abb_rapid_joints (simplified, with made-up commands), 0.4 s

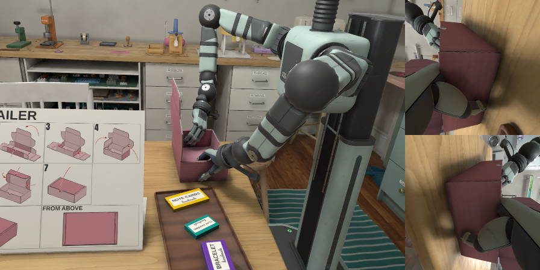R joints 110 21 8 120 -40 14 -137, 418 -68 761, 54 19 -82, -18 98 12, 5, tips 12 32 103, 18 50 105, 3 51 104, -11 51 102. L joints 107 52 17 128 -24 14 -151, 398 149 756, 56 -7 -83, -4 99 -11, 8, tips 10 -26 105, 17 -44 104, 4 -49 104, -10 -48 102. Torso joints 658. Base. Camera 514 985 1271, -12 -90 -41, -99 10 6
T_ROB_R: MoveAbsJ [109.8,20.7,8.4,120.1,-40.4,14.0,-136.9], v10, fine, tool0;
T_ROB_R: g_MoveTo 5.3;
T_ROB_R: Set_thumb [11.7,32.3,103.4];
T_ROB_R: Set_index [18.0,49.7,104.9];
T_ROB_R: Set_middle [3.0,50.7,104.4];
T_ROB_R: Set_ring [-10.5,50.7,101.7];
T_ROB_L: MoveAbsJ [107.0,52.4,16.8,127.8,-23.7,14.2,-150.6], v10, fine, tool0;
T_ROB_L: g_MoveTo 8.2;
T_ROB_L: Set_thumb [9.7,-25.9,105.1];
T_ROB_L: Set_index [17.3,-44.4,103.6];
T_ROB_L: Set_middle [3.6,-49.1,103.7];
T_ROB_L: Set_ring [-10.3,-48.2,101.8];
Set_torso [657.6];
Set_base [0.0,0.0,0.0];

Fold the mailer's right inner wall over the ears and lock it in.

T_ROB_R: MoveAbsJ [110.8,21.0,8.2,120.8,-40.6,14.2,-137.6], v10, fine, tool0;
T_ROB_R: g_MoveTo 8.0;
T_ROB_R: Set_thumb [11.7,31.2,103.5];
T_ROB_R: Set_index [18.1,50.8,104.9];
T_ROB_R: Set_middle [3.0,51.8,104.5];
T_ROB_R: Set_ring [-10.5,51.2,102.3];
T_ROB_L: MoveAbsJ [107.5,54.2,15.9,128.0,-24.5,12.0,-154.0], v20, fine, tool0;
T_ROB_L: g_MoveTo 26.1;
T_ROB_L: Set_thumb [12.7,-19.1,104.2];
T_ROB_L: Set_index [17.3,-57.7,104.9];
T_ROB_L: Set_middle [3.6,-57.9,104.9];
T_ROB_L: Set_ring [-10.4,-58.9,101.7];
Set_torso [656.1];
Set_base [0.0,-0.1,0.0];
